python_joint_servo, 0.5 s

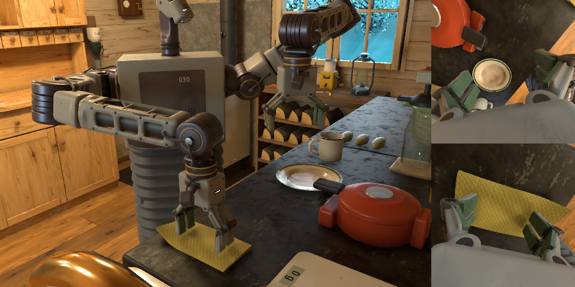R joints 97 9 -99 70 99 -85 105, 622 51 926, 0 0 -100, -71 -70 0, 98. L joints -16 126 33 116 126 -85 40, 458 295 1106, 0 0 -100, 0 -100 0, 112. Torso joints 277. Camera 1309 7 1383, -94 10 -34, 12 99 -3
right.servo_j([1.689, 0.160, -1.721, 1.223, 1.724, -1.481, 1.837])
right.gripper.move(0.098)
left.servo_j([-0.287, 2.201, 0.567, 2.026, 2.198, -1.480, 0.698])
left.gripper.move(0.112)
torso.move(0.277)

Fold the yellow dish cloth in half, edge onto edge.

right.servo_j([1.680, 0.173, -1.725, 1.245, 1.714, -1.469, 1.845])
